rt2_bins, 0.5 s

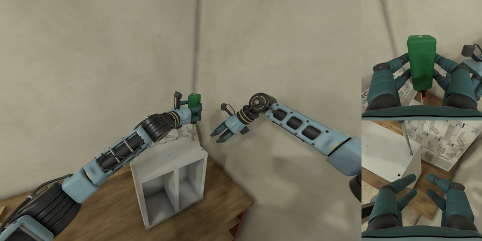R 650 -171 352, 35 51 -79, 83 -56 0, 20, tips 18 -18 131, 19 18 131, -19 18 131, -19 -19 131. L 680 -64 471, 80 -60 -2, -60 -80 -3, 35, tips 19 24 129, 19 -27 131, -19 -26 131, -19 25 131. Base. Head -1 27. Camera 141 -2 681, 89 -1 -45, -1 -100 0

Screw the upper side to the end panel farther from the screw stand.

0 128 128 128 128 128 128 211 128 128 128 128 128 128 128 128 128 128 128 128 129 128 126 128 128 128 209 128 128 128 128 128 128 128 128 128 128 128 128 128 128 128 128 128
